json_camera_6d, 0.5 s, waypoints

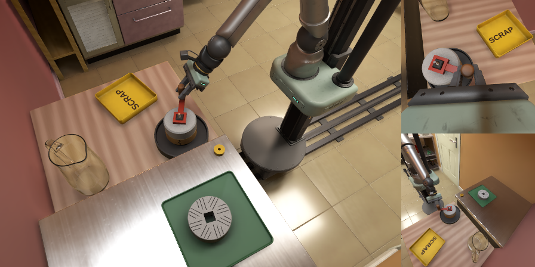R -73 -149 1015, -60 58 55, -31 -80 51, 24. Base. Camera 944, 0 -54 -84
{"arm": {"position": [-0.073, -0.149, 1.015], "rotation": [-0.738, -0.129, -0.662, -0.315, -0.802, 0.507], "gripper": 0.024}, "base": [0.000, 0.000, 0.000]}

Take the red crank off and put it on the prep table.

{"arm": {"position": [-0.082, -0.189, 0.980], "rotation": [-0.741, -0.129, -0.659, -0.314, -0.801, 0.510], "gripper": 0.000}, "base": [0.000, 0.000, 0.000]}
